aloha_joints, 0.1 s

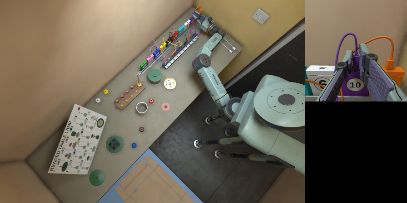R joints 26 99 114 79 -13 -85 68, 748 -588 137, 97 -26 -2, -26 -97 1, 12. Torso joints 606. Base. Camera 563 445 1440, 10 -21 -97, -87 -49 1
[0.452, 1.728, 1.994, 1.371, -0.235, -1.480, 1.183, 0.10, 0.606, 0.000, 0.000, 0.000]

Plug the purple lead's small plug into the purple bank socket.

[0.454, 1.728, 1.995, 1.363, -0.227, -1.480, 1.182, 0.00, 0.606, 0.000, 0.000, 0.000]
